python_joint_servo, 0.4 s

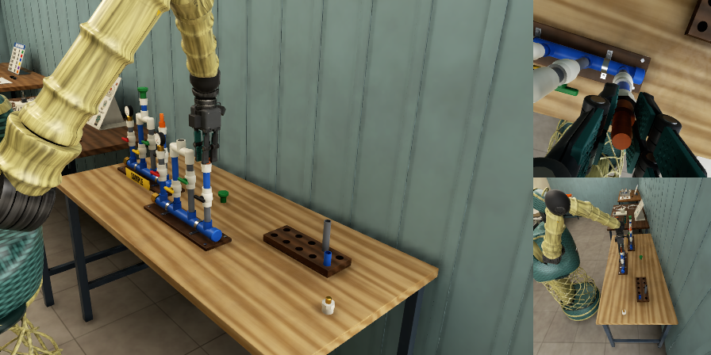R joints 152 21 25 114 -37 -52 49, 651 -153 281, -1 1 -100, -17 -99 -1, 19. Torso joints 537. Base. Camera -258 -1084 720, 74 57 -36, 62 -78 3
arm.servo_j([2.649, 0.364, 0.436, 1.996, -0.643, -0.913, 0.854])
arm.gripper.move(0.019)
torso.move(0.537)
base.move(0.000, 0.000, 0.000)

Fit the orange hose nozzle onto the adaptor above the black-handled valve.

arm.servo_j([2.649, 0.364, 0.435, 1.997, -0.644, -0.911, 0.854])
arm.gripper.move(0.034)
